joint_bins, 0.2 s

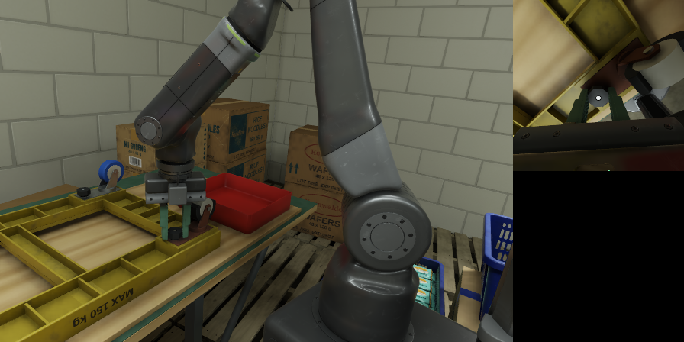R joints -33 29 109 0 42 59, 407 145 78, 0 0 -100, -43 -90 0, 29. Torso joints 464. Base. Camera -125 479 413, 66 -69 -30, -70 -71 8

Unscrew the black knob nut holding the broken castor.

128 128 128 128 128 45 0 128 128 128 128
